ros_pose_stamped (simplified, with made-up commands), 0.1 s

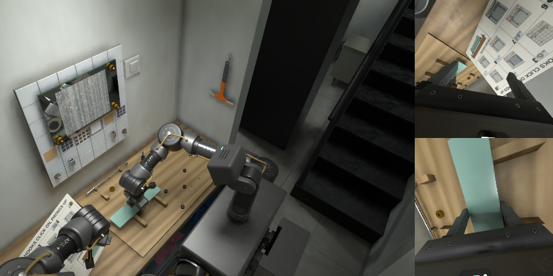R 535 -71 49, 23 -22 -95, -97 5 -24, 69. L 467 239 267, 41 -12 -90, 78 55 28, 110. Base. Camera -57 506 1315, 31 -64 -70, -84 -54 12
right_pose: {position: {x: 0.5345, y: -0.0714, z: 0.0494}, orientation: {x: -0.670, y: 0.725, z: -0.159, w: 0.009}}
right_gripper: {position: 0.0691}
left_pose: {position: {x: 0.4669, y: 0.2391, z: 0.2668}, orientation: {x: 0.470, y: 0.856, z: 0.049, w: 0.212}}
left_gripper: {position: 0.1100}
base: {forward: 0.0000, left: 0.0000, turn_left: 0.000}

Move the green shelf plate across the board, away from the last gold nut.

right_pose: {position: {x: 0.5346, y: -0.0714, z: 0.0492}, orientation: {x: -0.670, y: 0.725, z: -0.158, w: 0.010}}
right_gripper: {position: 0.0821}
left_pose: {position: {x: 0.4670, y: 0.2391, z: 0.2667}, orientation: {x: 0.470, y: 0.856, z: 0.049, w: 0.212}}
